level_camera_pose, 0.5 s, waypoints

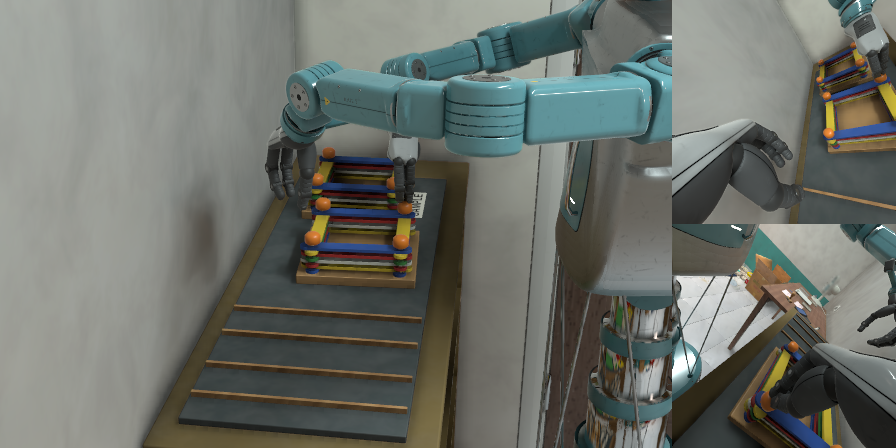R 118 726 1743, -1 100 0, -15 0 -99, 0, tips 14 40 125, 23 48 125, 6 50 124. L -69 614 1479, 1 100 0, 54 0 -84, 36, tips 15 -21 124, 24 -72 126, 7 -72 125. Base. Camera 834, 0 41 91, 100 1 0
R530681686499600500485500401000t500500500i500500500m500500500 L483653620501600500554500416036t500500500i500500500m500500500 B500500500

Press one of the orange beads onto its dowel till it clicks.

R530683686500600500485500401000t502512496i499498499m499497499
